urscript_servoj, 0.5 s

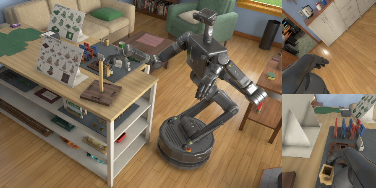R joints 48 12 -10 84 -8 -82 79, 685 -288 92, 51 25 -82, 44 -90 0, 47, tips 15 16 124, 24 78 125, 7 78 125, -10 40 66, -22 39 59. L joints 112 101 -59 135 88 -108 57, 277 429 293, 0 0 -100, -86 -50 0, 96, tips 15 12 123, 21 -106 124, 4 -106 125, -13 -107 122, -28 -104 102. Torso joints 234. Base. Camera 1064 1453 1183, -29 -74 -60, -95 31 7
servoj([0.8421, 0.2144, -0.1739, 1.4602, -0.1373, -1.4340, 1.3812]) # right
rq_move(129) # right
set_thumb([0.015, 0.016, 0.124]) # right
set_index([0.024, 0.078, 0.125]) # right
set_middle([0.007, 0.078, 0.125]) # right
set_ring([-0.010, 0.040, 0.066]) # right
set_little([-0.022, 0.039, 0.059]) # right
servoj([1.9522, 1.7585, -1.0247, 2.3517, 1.5335, -1.8866, 1.0033]) # left
rq_move(0) # left
set_thumb([0.015, 0.012, 0.123]) # left
set_index([0.021, -0.106, 0.124]) # left
set_middle([0.004, -0.106, 0.125]) # left
set_ring([-0.013, -0.107, 0.122]) # left
set_little([-0.028, -0.104, 0.102]) # left
set_torso([0.234])
set_base([0.000, 0.000, 0.0000])

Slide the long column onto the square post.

rq_move(168) # right
set_thumb([0.015, 0.022, 0.124]) # right
set_index([0.024, 0.069, 0.125]) # right
set_middle([0.007, 0.070, 0.125]) # right
set_little([-0.021, 0.039, 0.059]) # right
